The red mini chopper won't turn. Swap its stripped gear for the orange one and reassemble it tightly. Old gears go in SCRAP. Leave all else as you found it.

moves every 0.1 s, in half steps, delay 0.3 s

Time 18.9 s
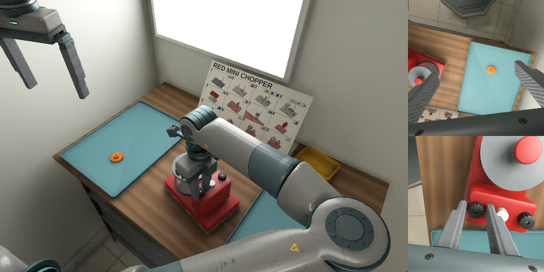C545 R498666359500600500577500564033e551594293 L417587376500600500404500527128e337547380

R496498498502576501500
hold
hold
R498498499500502500482
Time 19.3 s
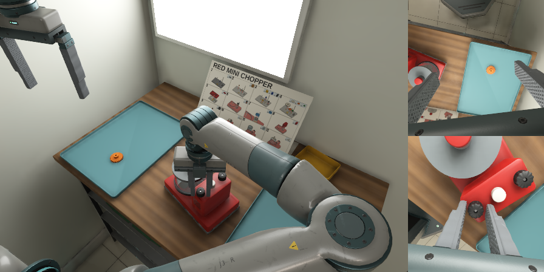C545 R498666359500600500599500489033e551592293 L417587376500600500404500527128e337547380

hold
hold
hold
R498498499498474499500
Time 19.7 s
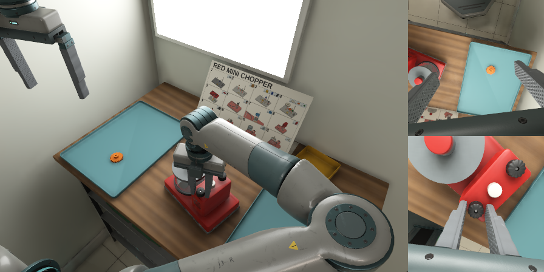C545 R498666359500600500596500474032e550591292 L417587376500600500404500527128e336547380

R498498499498430499500
R498498499500390500500
R498498499500366500500e502512505
R498496499500358500500
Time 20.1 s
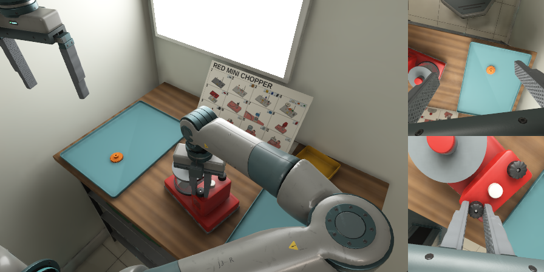C545 R498666359500600500598500481024e550591292 L417587376500600500404500527128e337547380

R498496499500356500500
R498496499500354500500e502512505
R498496499500354500500
R498496499500354500500
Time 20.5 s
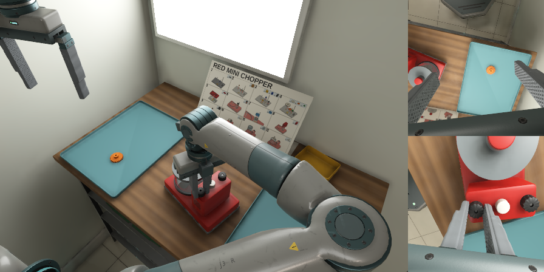C545 R498666359500600500585500553024e551593293 L417587376500600500404500527128e337547380

R498496499500354500500e503512503
R498496499500356500500
R496496498500356500500
R496496498500356500500e503512503
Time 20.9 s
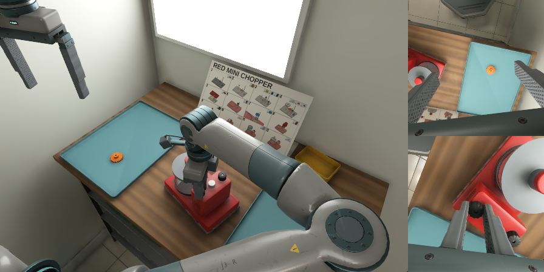C545 R498665359500600500518500598024e551596293 L417587376500600500404500527128e337547380

R496496498500354500500
R496496498500354500500e501506503
R496496498500354500500
R499496497500354500500
